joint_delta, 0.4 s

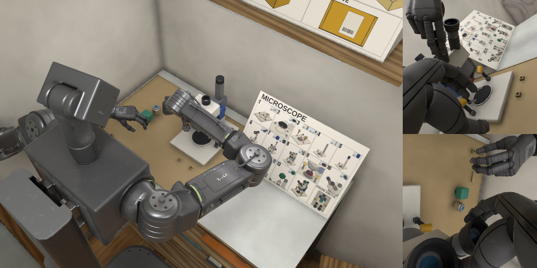R joints 76 16 -83 108 54 -63 -42, 480 106 246, 73 4 -68, -39 85 -36, 54, tips 12 6 104, 20 71 106, 6 74 105, -9 34 51, -18 33 47. L joints -29 47 12 130 84 -45 -43, 372 223 157, 27 -32 -91, -58 70 -42, 38, tips 12 -14 105, 20 -65 105, 5 -65 105, -8 -34 55, -18 -32 50. Torso joints 775. Base. Camera -182 -554 1278, 47 40 -78, 64 -76 0

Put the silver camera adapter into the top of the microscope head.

R509502507531501478523499t500500500i500501500m500498500r500500504l500500502 L499500500500500500499501t500500500i500500500m500501500r500499499l500500499 B500500500
